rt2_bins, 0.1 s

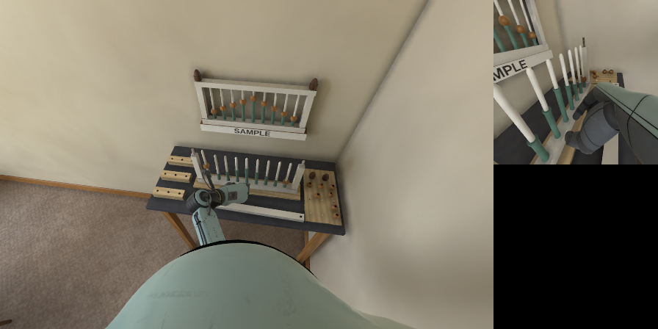R 597 -55 887, 66 -13 -74, -20 -98 0, 15, tips 20 32 148, 21 81 150, 8 52 88, -13 48 79. Base. Head -9 53. Camera 103 -12 1687, 60 -10 -79, -16 -99 0

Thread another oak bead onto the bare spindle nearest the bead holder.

0 124 109 127 128 127 125 221 128 128 128 128 128 128 128 128 128 128 128 128 128 128 128 128 128
